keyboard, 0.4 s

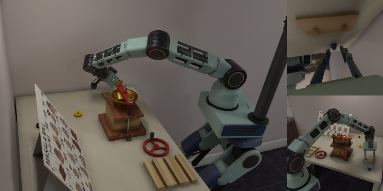R -23 746 1347, 56 68 47, -65 1 76, 40. Camera 783, 6 50 87, 99 -11 0

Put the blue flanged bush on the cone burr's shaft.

> f11
